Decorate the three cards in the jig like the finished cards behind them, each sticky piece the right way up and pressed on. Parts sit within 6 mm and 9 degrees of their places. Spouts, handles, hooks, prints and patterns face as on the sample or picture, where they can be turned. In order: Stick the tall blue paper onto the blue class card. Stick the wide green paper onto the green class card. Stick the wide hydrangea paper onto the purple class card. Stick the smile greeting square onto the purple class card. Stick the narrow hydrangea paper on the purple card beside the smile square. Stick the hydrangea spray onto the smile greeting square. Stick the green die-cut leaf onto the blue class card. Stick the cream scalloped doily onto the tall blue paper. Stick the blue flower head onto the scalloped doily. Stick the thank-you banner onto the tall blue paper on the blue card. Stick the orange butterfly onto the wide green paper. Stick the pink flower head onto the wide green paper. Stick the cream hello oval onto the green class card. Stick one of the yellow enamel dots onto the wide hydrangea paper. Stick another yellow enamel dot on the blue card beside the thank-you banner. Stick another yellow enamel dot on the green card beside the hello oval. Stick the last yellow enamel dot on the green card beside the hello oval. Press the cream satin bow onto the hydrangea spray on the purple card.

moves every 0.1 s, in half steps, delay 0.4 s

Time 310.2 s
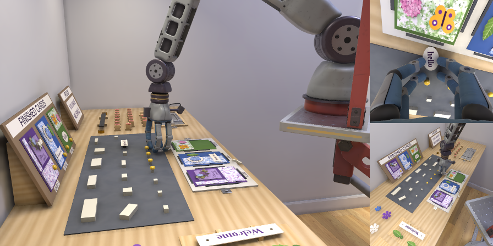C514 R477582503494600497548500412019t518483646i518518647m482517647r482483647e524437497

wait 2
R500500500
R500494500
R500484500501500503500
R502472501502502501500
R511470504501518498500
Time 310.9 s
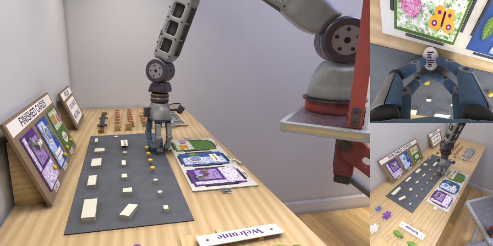C514 R477582503494600496548500412018t518483647i518517647m482509644r482490644e524437497

R524472511503536495500
R541480521501558494500
R553486528501576494500
R564492534501590494500
R570496538502594492500
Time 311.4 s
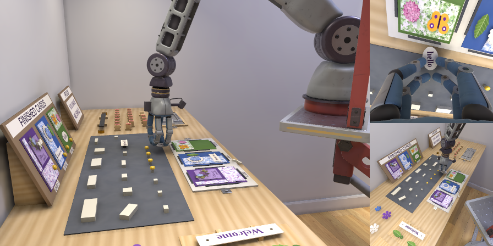C514 R478577503494600497541500409017t518483647i518516647m482509644r482490644e526433496

R575500538499596493500
R575504538499596497500
R570508538500596500500
R565512535500594500500
R553516528501588498500
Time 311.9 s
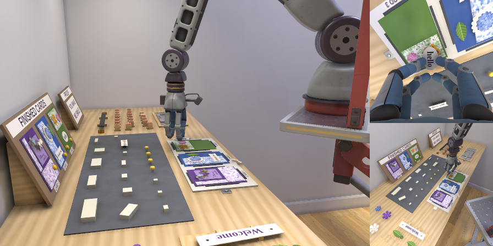C514 R494574511499600501471500404017t518483647i518516647m482509644r482490644e532427500

R544518520501578498500
R527520513501560498500
R515518506500544500500
R503512502500524500500
hold
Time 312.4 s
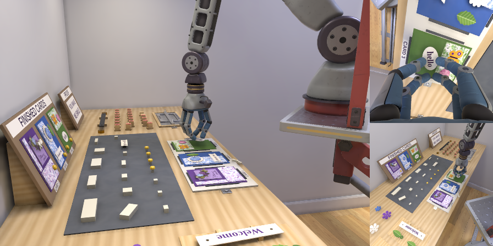C514 R510577520500600500411500455017t518483647i518516647m482509644r482490644e537425508

hold
hold
hold
R498502503
R497508505500498500500i500493497m500501500r500499500
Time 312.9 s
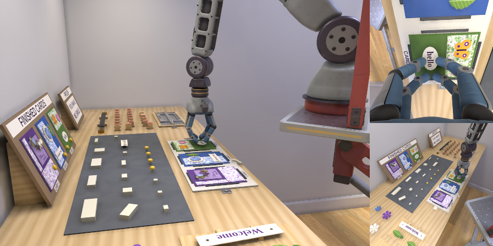C514 R513580521500600500402500480017t518483647i518516647m482509644r482490644e536427511

R498512503t500504498
R499512502i500494498
Rm500501501r500499501
Rt500504499
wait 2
R500502500i500496499m500501500r500499500
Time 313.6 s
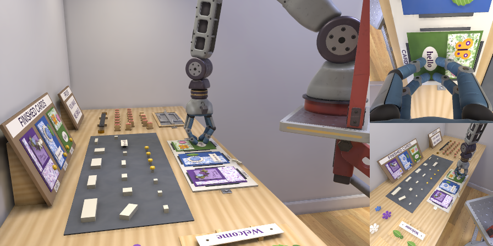C514 R512582522500600500402500479018t518482647i518516646m482510644r482490644e535428512

Rt500501499i500499499m500504500r500496500
Rt500499500i500503500m500508501r500492501
Rt500498500i500504500m500508501r500492501
Rt500497500i500505500m500506501
Ri500503501
Rt500497501
R500500500m500502501
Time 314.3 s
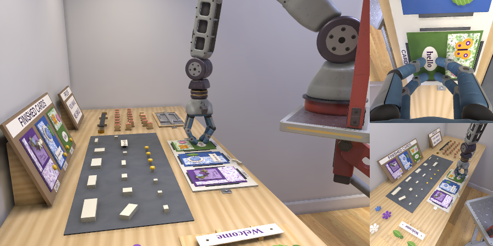C514 R512582522500600500402500479018t518482646i518516646m482514645r482485646e535429512

R500498500
R502494501i500501500
R512494502
R520496505t500501500
R519502504
R511506501
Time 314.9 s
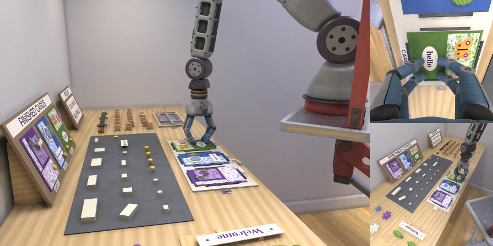C514 R512582522500600500402500479025t518479647i518520647m482520647r482480646e535428512

R504506500
R502506501
hold
R500504500i500500501
hold
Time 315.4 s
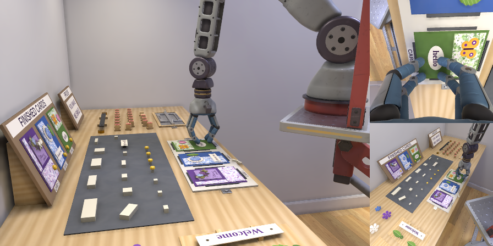C514 R515582523500600500402500479025t518479647i518521647m482521647r482480646e536428513

hold
R500498500
R500492500
R500482500
R500472500
R500472500
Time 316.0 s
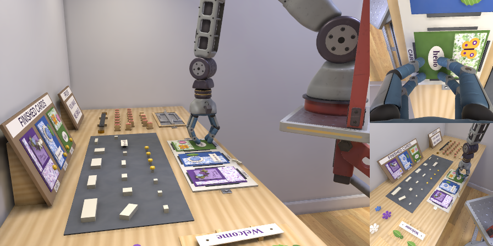C514 R515582523500600500402500479024t518480647i518520646m482521647r482480646e536428513

R500478500
R500488500
hold
hold
hold
